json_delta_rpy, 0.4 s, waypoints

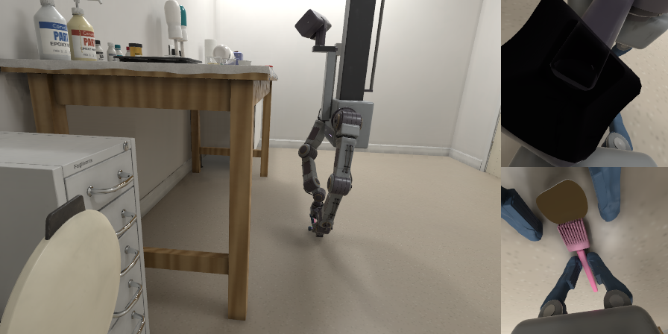R 96 -22 20, 1 -17 -99, 100 2 0, 8. L 96 45 15, 1 -86 -50, -100 -2 0, 58. Base. Camera 341 1526 765, 8 -96 -28, -100 -9 3

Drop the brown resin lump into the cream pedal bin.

{"right": {"position": {"x": -0.1, "y": 0.0, "z": 0.1}, "rotation": {"roll": -0.1, "pitch": 0.0, "yaw": 0.0}, "grip": 0.00}, "left": {"position": {"x": -0.5, "y": -0.4, "z": 0.0}, "grip": 0.55}, "base": {"forward": 0.0, "left": 0.4, "turn_left": 0.0}}
